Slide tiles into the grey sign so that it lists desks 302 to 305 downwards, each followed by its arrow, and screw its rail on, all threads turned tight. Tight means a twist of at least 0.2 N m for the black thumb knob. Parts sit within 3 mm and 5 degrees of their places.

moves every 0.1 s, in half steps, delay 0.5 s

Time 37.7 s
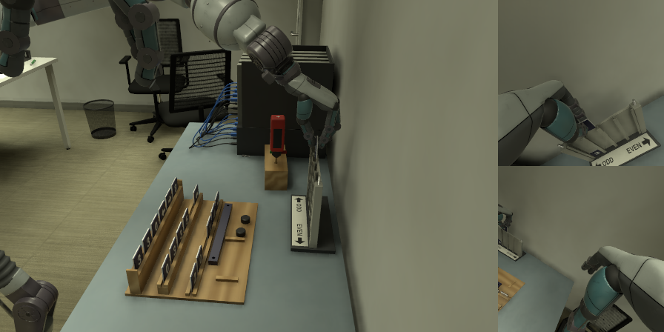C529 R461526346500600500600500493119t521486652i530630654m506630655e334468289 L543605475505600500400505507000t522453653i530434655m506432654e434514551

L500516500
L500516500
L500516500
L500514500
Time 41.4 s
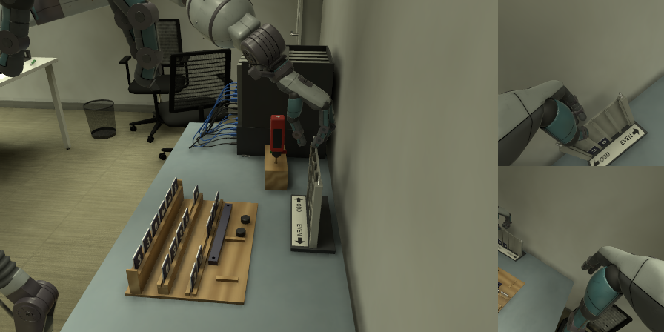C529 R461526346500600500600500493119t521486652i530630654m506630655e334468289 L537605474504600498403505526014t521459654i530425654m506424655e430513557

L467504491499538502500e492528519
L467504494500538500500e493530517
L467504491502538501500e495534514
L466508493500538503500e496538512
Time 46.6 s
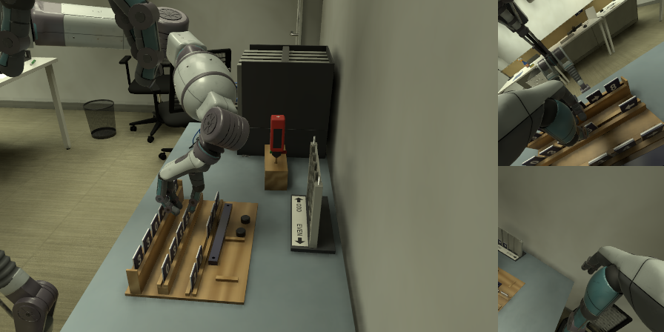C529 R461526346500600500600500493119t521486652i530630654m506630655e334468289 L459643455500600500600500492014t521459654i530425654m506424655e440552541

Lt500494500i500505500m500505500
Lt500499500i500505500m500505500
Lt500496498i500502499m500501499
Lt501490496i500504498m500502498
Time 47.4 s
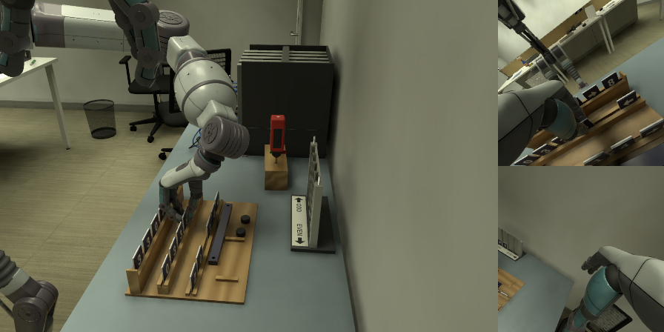C529 R461526346500600500600500493119t521486652i530630654m506630655e334468289 L459648455500600500600500492002t521454654i530431655m506432655e441554540

L522454501500476500500e496478517
L529462503499468502500e495482518
L535468505499464502500e492486521
L537472504498462499500
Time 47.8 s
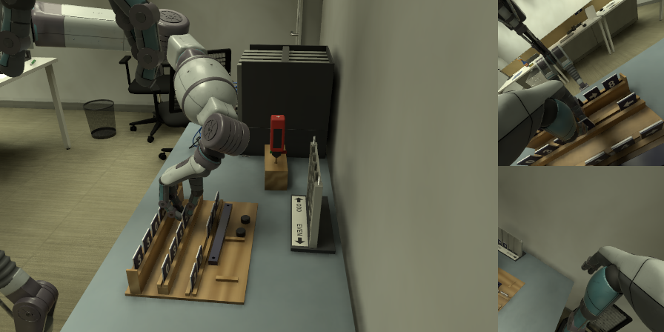C529 R461526346500600500600500493119t521486652i530630654m506630655e334468289 L460644455500600500600500494000t522451653i530431654m506431655e440553542

L535476503498462499500
L534476504497462500500
L534476504499462502500e488490521
L534476504500462500500e489488519
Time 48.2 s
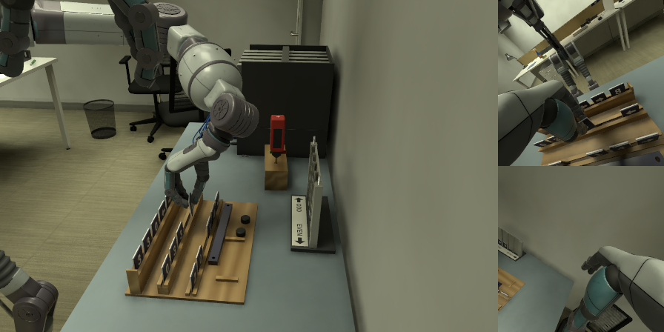C529 R461526346500600500600500493119t521486652i530630654m506630655e334468289 L465635456500600500599500516000t522451653i530431654m506431655e439549546

L535476503498462499500e489488522
L534480504498462499500e488494524
L535476503498462499500e487492522
L537474504498462499500e487488522
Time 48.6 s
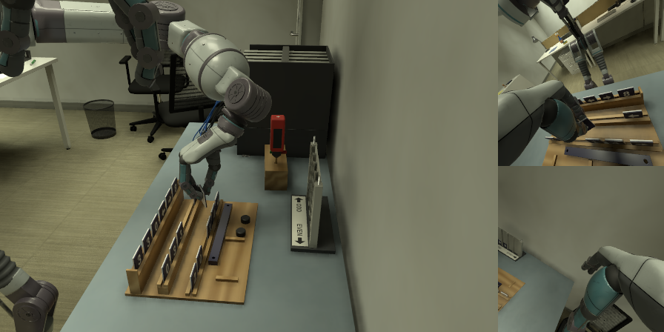C529 R461526346500600500600500493119t521486652i530630654m506630655e334468289 L473629456500600499590501543000t522451653i530431654m506431655e437547550

L534478504498462499500e488490521
L532478503498464499500e488490521
L535472503498464499500e488486521
L534478504497462500500e488488521
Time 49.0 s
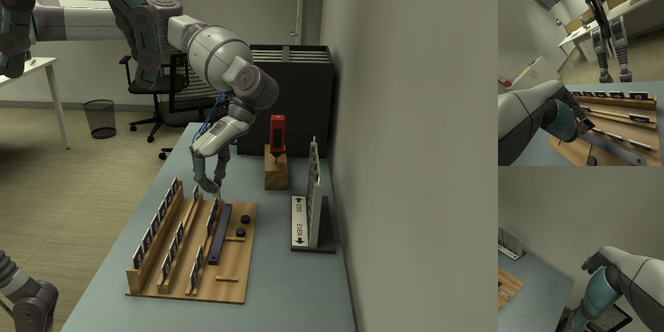C529 R461526346500600500600500494119t521486652i530630654m506630655e334468289 L481624457500600499575500567000t522451653i530431654m506431655e434545554

L534476504498462499500
L534474504498462499500
L534476504498462499500
L535478503498462499500e489482516
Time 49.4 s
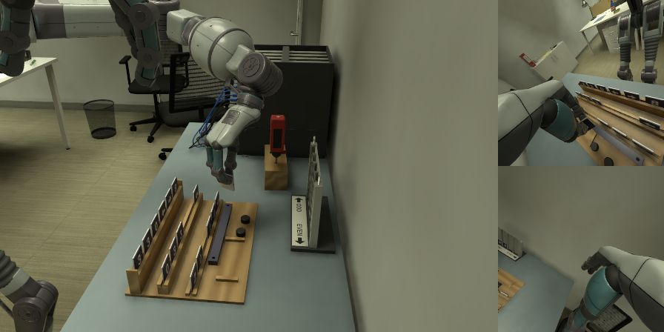C529 R461526346500600500600500493119t521486652i530630654m506630655e334468289 L487620457501600499556501583000t522451653i530431654m506431655e433543557

L535476503498464499500e491476513
L534476504498464499500e487478515
L534476504498462499500e488478514
L535474503498462499500e489472512
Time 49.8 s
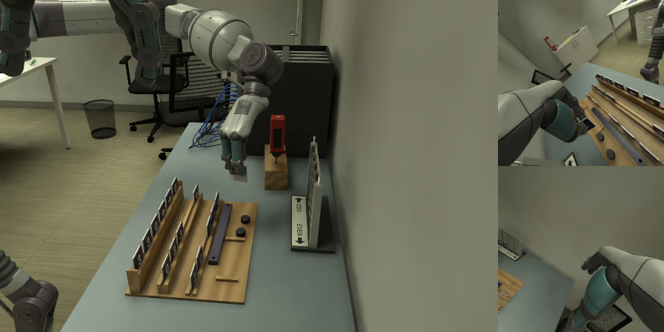C529 R461526346500600500600500493119t521486652i530630654m506630655e334468289 L495614458501600498527501596000t522451653i530431654m506431655e430540562

L534478504498462499500
L535476503498462499500
L533478501500462497500
L533480501500462497500e500464497
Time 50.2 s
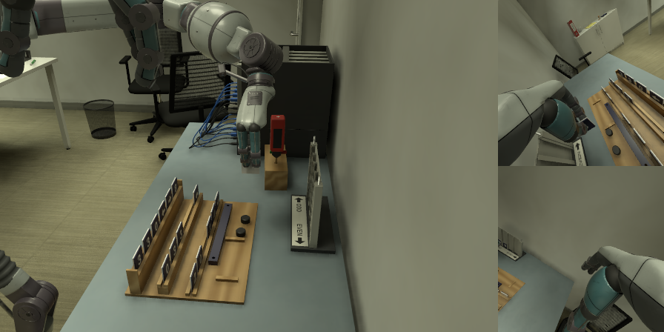C529 R461526346500600500600500493119t521486652i530630654m506630655e334468289 L502610459501600498503502600000t522451653i530431654m506431655e429536564

L535482503498464499500e498458496
L535482503498464499500e500460493
L535486503498462499500
L532490503500462500500
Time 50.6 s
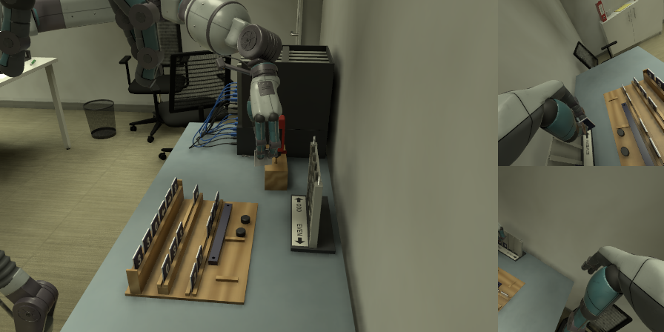C529 R461526346500600500600500493119t521486652i530630654m506630655e334468289 L510604460502600498471503596000t522451653i530431654m506431655e427529565

L534492504501462498500t501487496i499509497
L535494503500462497500e507454476
L533496501500462497500
L535498503500462500500
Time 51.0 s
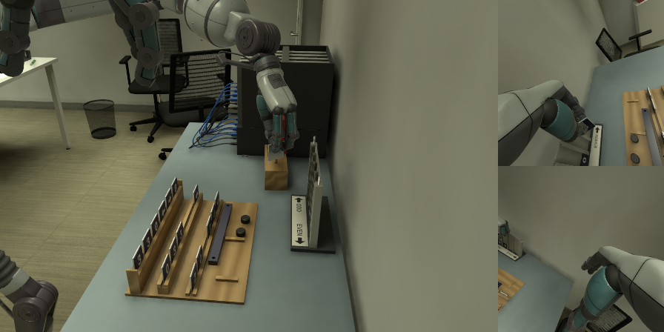C529 R461526346500600500600500493119t521486652i530630654m506630655e334468289 L517601460503600498449504586000t522451653i530431654m506431655e427523564

L535500503500462500500
L535502503501462498500
L535500503501462498500
L535500503501462498500
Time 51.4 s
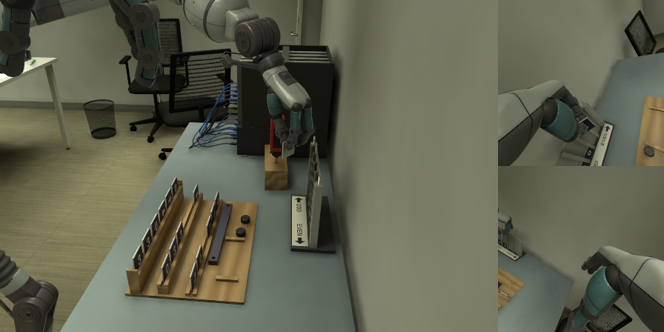C529 R461526346500600500600500493119t521486652i530630654m506630655e334468289 L525599461504600498424504565000t521452653i530431654m506431654e429512559

L533502501500462497500
L532506503498464499500e518520478
L529514503500468500500e518524478
L525520503500472500500
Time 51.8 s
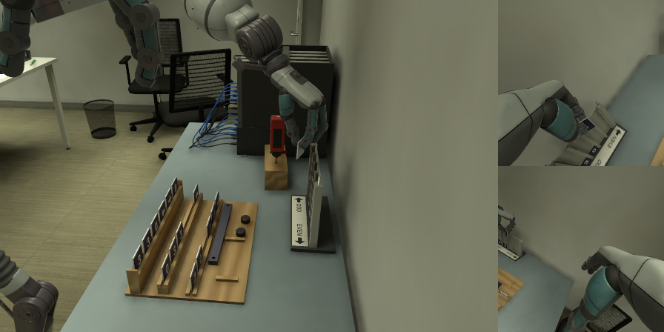C529 R461526346500600500600500493119t521486652i530630654m506630655e334468289 L532599462504600499411504545000t521452653i530431654m506431654e431509554

L517522500501482498500
L506526499
L502518501503498500500
hold
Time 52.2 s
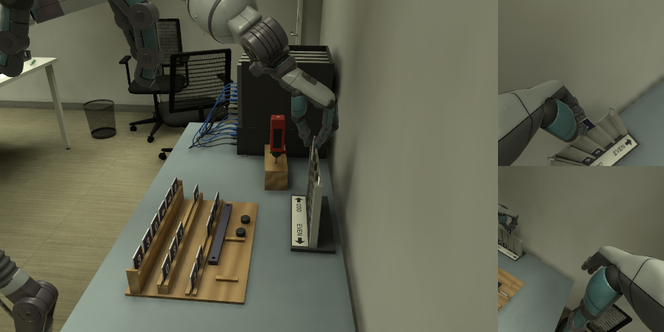C529 R461526346500600500600500493119t521486652i530630654m506630655e334468289 L539600462504600498402504519000t521452653i530431654m506431654e435510548

L500500500
hold
hold
hold
